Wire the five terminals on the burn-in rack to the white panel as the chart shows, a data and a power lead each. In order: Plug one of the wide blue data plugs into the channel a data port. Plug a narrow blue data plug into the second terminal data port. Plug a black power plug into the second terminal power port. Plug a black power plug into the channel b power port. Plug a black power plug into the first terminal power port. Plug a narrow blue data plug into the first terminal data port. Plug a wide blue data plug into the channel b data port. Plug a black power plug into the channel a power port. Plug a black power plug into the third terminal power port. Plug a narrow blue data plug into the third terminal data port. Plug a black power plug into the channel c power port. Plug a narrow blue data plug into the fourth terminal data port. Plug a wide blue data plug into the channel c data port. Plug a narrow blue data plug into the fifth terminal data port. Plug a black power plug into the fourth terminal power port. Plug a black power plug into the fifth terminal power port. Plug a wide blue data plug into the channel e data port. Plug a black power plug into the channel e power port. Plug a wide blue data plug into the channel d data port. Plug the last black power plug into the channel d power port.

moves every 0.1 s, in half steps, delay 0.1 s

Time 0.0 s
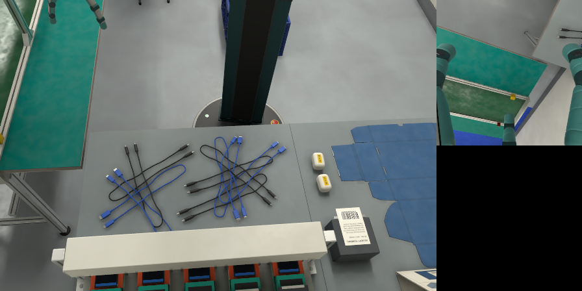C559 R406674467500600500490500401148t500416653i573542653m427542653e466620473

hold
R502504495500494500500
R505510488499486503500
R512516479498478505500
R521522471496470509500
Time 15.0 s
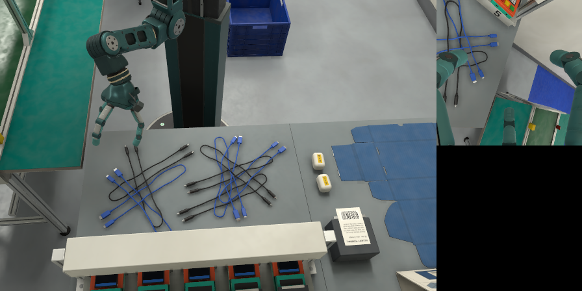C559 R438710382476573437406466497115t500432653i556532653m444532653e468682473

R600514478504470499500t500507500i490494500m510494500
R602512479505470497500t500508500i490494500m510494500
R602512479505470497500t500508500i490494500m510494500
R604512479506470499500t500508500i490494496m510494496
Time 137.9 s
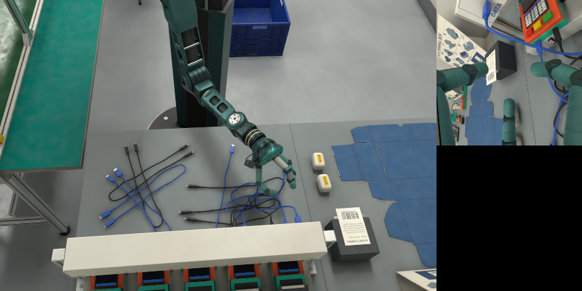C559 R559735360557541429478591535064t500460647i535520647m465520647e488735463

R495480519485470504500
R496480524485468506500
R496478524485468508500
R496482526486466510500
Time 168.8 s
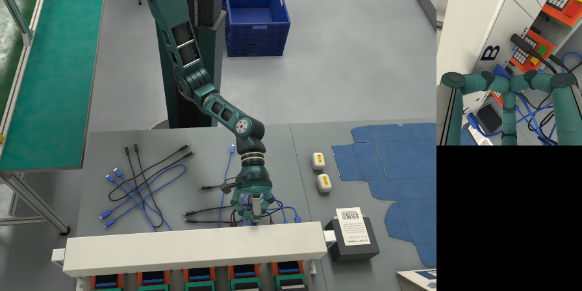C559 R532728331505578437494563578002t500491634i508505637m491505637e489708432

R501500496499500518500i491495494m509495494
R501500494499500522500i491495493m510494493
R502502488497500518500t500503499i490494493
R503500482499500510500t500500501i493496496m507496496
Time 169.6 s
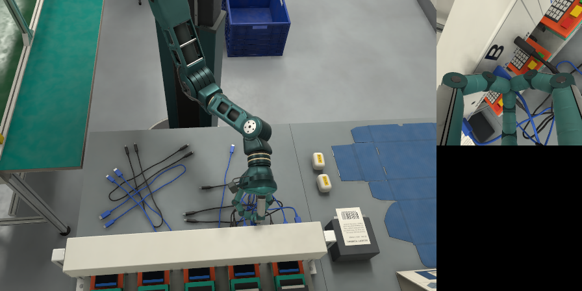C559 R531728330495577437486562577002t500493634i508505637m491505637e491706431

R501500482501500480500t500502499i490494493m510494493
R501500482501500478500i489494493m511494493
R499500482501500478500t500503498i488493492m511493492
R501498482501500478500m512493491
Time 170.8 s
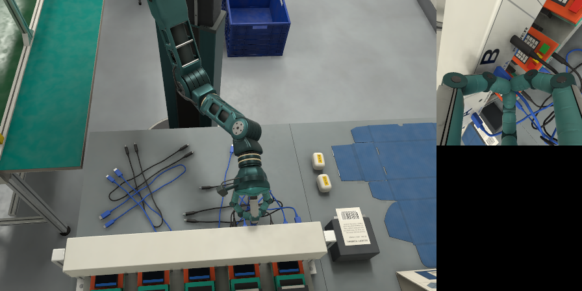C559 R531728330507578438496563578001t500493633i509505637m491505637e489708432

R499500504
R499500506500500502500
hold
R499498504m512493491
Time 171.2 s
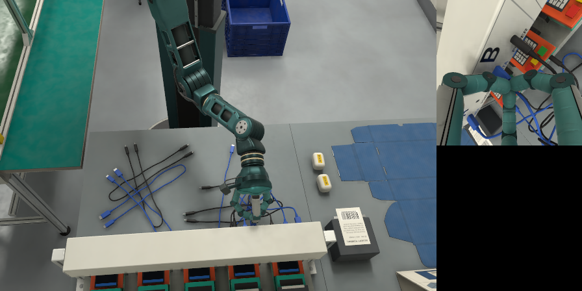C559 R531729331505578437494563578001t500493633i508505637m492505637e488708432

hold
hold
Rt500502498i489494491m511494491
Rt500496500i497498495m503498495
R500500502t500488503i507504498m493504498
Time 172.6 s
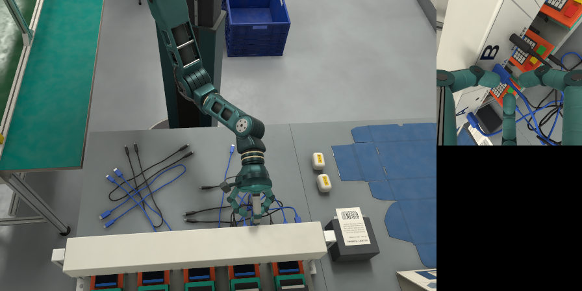C559 R531727332505578437494563578028t500478636i520511636m481511637e488708434

R498470524
R498482512
R499496504
hold
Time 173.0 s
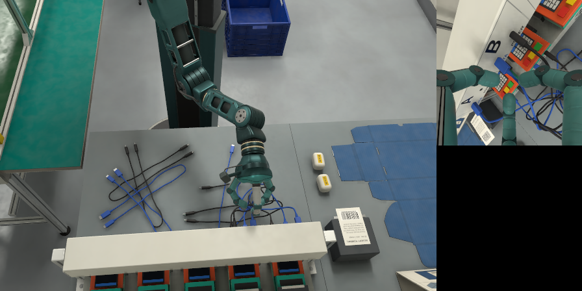C559 R531723336505578437494563578028t500478637i520511636m481511637e488709435

hold
R498484514498500500500t500495500i504502501m495503500
R494470527494498499500t500490500i509505501m491505500
R487476530484494500500t500487506i513508509m486508508
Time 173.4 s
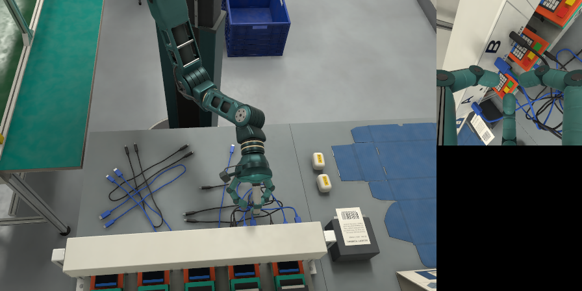C559 R531720338505577437494564577033t500475637i521512636m479512637e487710437

R482490526472492500500t500488509i512507510m488507510
R480498527465488501500t500493508
R477500529465484503500
R475500533467480505500
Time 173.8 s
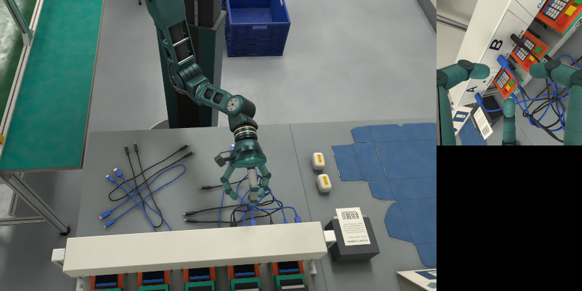C559 R527718344510563423488578562062t500461645i535520646m465520646e477715449

R475500535469478507500
R472504538472476510500
R470506538478476515500t500498500
R468510540481474519500t500498501
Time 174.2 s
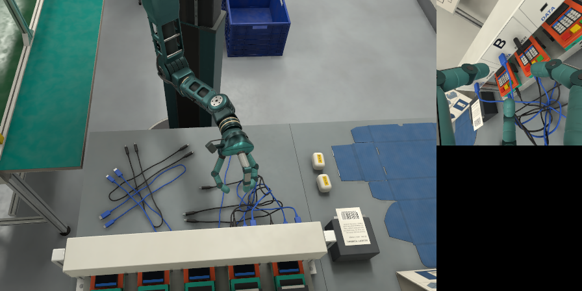C559 R522718351520546414474587541063t500462646i535520647m465520647e466717462

R468508536485476520500
R476506529491480519500
R483506518498488516500
R486508514500490512500e493498517
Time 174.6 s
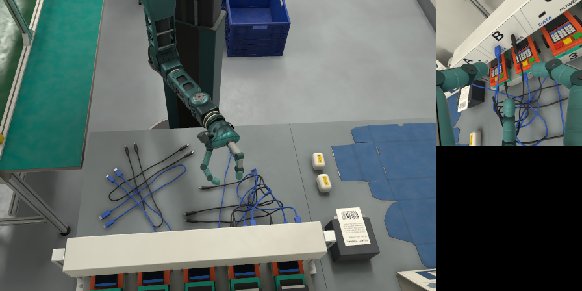C559 R516719358528542413456586527064t500460647i535520647m465520647e461716471

R486506512501492510500
R486510514500492512500
R479506519503488521500
R472514526506484529500
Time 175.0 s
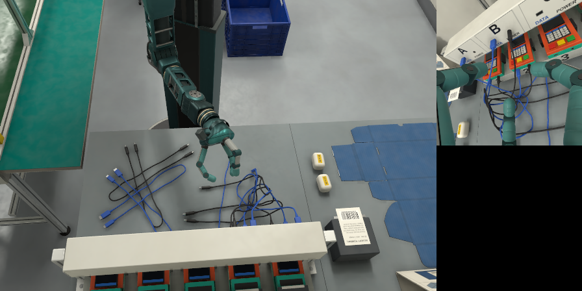C559 R513721361529545416446581524064t500460647i535520647m465520647e460717475

R467520530509486532500
R468520528513488532500
R468520526515490533500
R468524524517492533500
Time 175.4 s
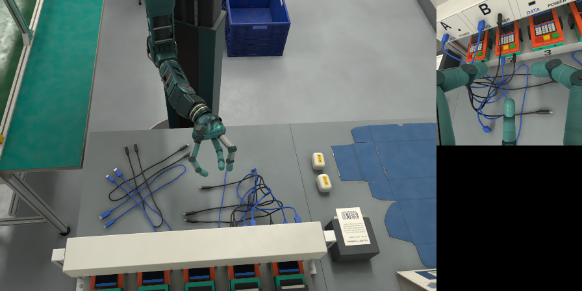C559 R506725368525558422427564524064t500460647i535520647m465520647e461716479

R470526524517492533500
R468526524517494533500
R468526522517494533500
R471528518517494535500
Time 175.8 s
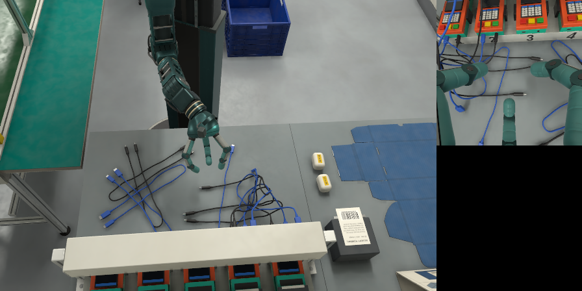C559 R499731373513572432412541526064t500460647i535520647m465520647e461716478

R476532513519494535500
R479534507519496533500
R480538499517494533500
R483538493517492533500
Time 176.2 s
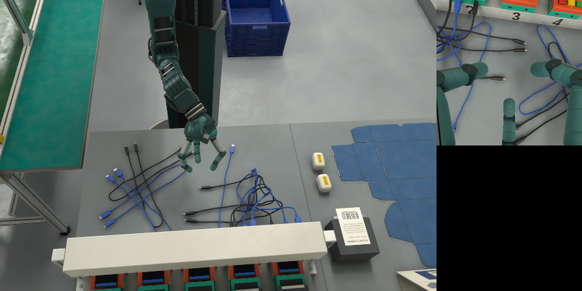C559 R493738376496582442404514526064t500460647i535520647m465520647e462717472

R488538488517492533500
R492538485515492533500
R495538481515492533500
R496538475516492531500
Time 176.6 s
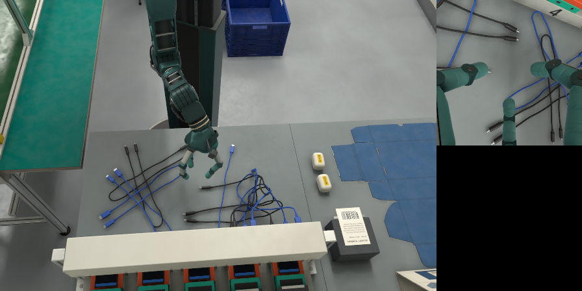C559 R490747373479585452403487520064t500460647i535520647m465520647e465717462

R500544462511494522500
R503552452506498511500
R503548452
R502538462
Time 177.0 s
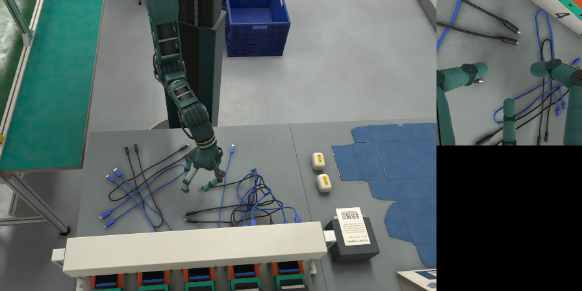C559 R490757365468585457405472516064t500460647i535520647m465520647e469717452

R501522478
hold
hold
hold
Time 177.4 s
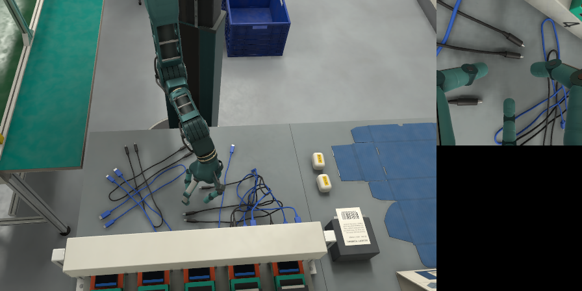C559 R490761361469585457405473516064t500460647i535520647m465520647e470716450

R500494500
R498490498
R492492485502496502500
R484498469503492505500
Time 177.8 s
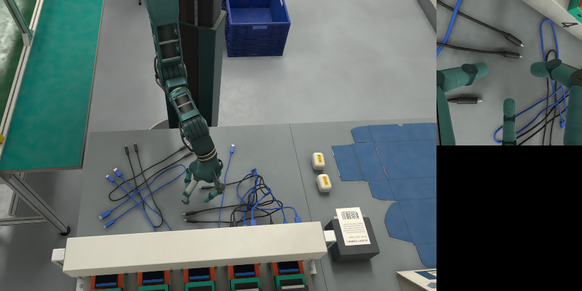C559 R490760361469585457405473515064t500460647i535520647m465520647e470716449

R479500463503492505500
R477500462503492505500
R477500462503492505500
R479502465503494505500
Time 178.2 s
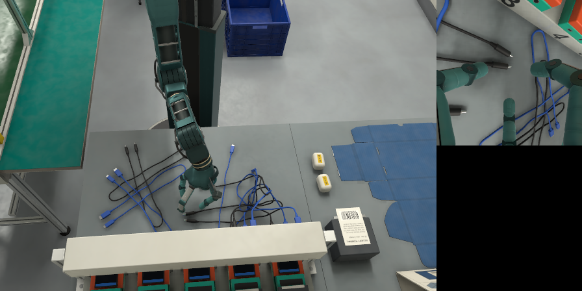C559 R485760353469585457405469508064t500460647i535520647m465520647e470714441

R487514478501496504500
R497528495
R500522514500500500500
R500508528
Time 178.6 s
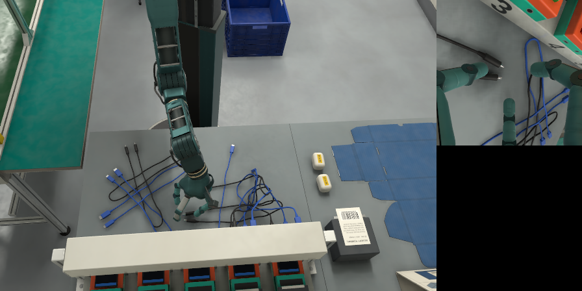C559 R483764349468585458406467506064t500460647i535520647m465520647e470714440

R499500534
R499498536
R499500536
R497500532
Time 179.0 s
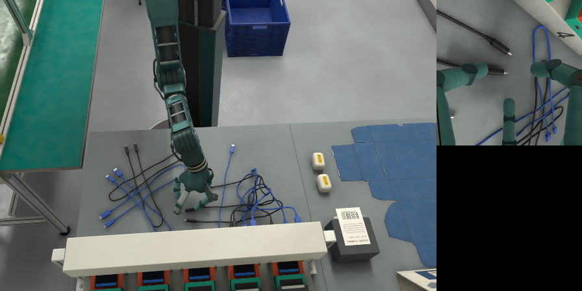C559 R483764356468585457406467506064t500460647i535520647m465520647e469716447

R499500518
hold
R500500500
hold
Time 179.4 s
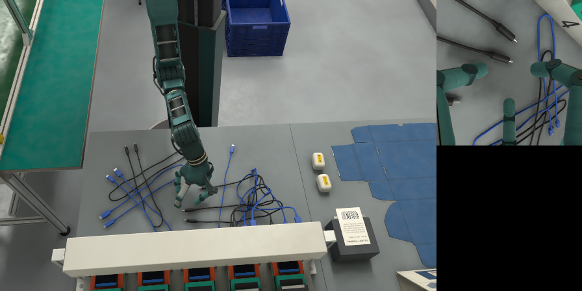C559 R483764360468585458406467506064t500460647i535520647m465520647e469716449

R498498500
R500488500
R503480496
R511486479501500504500
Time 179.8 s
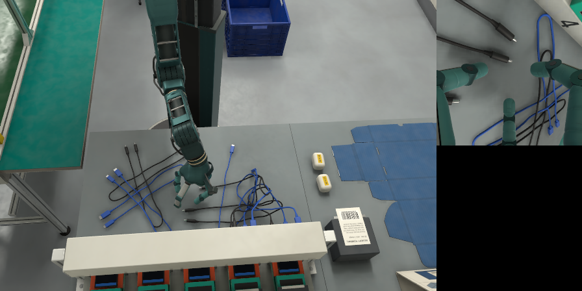C559 R483762360468585458406467506064t500460647i535520647m465520647e469716449

R522494463505500509500
R529500454506500511500
R529502454506500511500
R518516472
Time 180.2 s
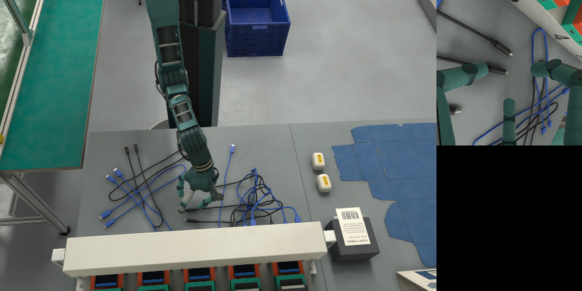C559 R487761352462584461408461505064t500460647i535520647m465520647e474713437

R505526495
R496520516
R494506527
R493502533
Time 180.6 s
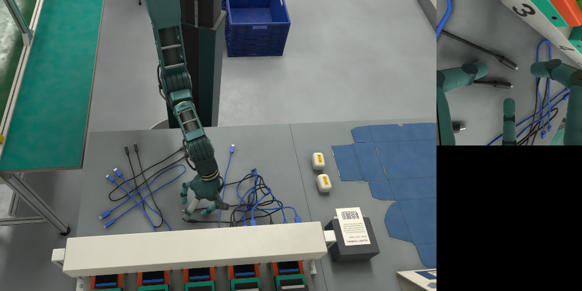C559 R488765352461584461409459504064t500460647i535520647m465520647e473713438

R493502533
R493500533
R491500533
R491500535
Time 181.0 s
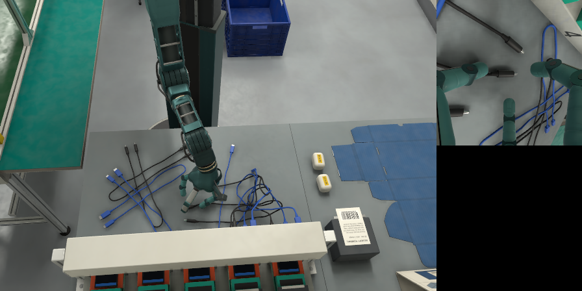C559 R487765359461584461409460504064t500460647i535520647m465520647e471715445

R491500531
R495500519
hold
hold
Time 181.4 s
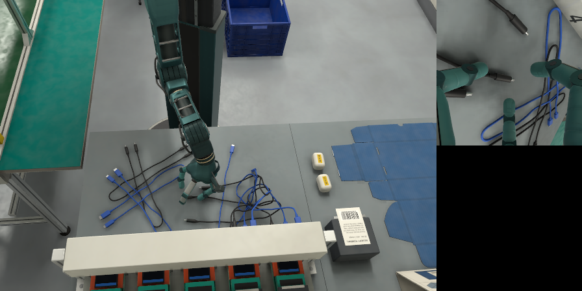C559 R486765364461584461409460504064t500460647i535520647m465520647e470716449

hold
hold
hold
R499476506
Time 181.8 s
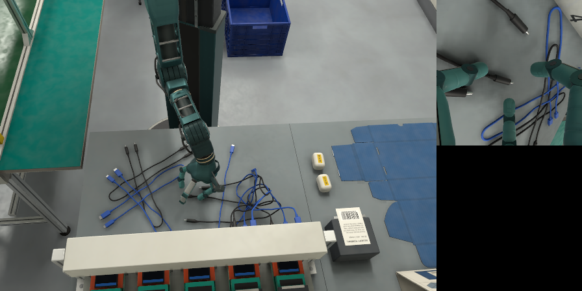C559 R486765364461584461409460504064t500460647i535520647m465520647e470716449

R501454510500502500500
R504456511500516500500
R507468507498530502500
R508476503498536502500
